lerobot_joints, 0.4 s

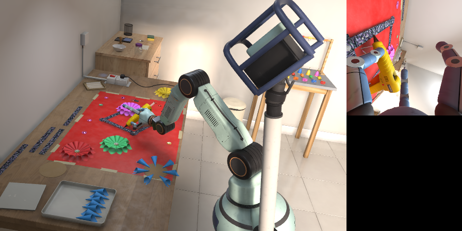R joints 42 42 106 -2 -56 21, 508 -493 869, 75 -64 -18, -1 -28 96, 93, tips 0 -56 146, 69 40 145, -24 15 147. Torso joints 158. Base. Camera 218 1137 1722, 4 -89 -45, -99 -11 13
{"j1.pos": 41.9, "j2.pos": 42.0, "j3.pos": 105.6, "j4.pos": -2.3, "j5.pos": -55.9, "j6.pos": 21.2, "grip.pos": 66, "thumb_x.pos": 0.0, "thumb_y.pos": -55.8, "thumb_z.pos": 146.5, "index_x.pos": 69.4, "index_y.pos": 40.2, "index_z.pos": 145.3, "middle_x.pos": -24.3, "middle_y.pos": 14.5, "middle_z.pos": 146.6, "t1.pos": 157.7, "forward.pos": 0.0, "left.pos": 0.0, "turn_left.pos": 0.0}

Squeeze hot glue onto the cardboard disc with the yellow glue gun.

{"j1.pos": 50.0, "j2.pos": 46.1, "j3.pos": 109.3, "j4.pos": -1.3, "j5.pos": -62.3, "j6.pos": 25.9, "grip.pos": 67, "thumb_x.pos": 0.0, "thumb_y.pos": -56.0, "thumb_z.pos": 146.5, "index_x.pos": 71.6, "index_y.pos": 41.3, "index_z.pos": 145.3, "middle_x.pos": -24.3, "middle_y.pos": 14.6, "middle_z.pos": 146.6, "t1.pos": 157.7, "forward.pos": 0.0, "left.pos": 0.0, "turn_left.pos": 0.0}
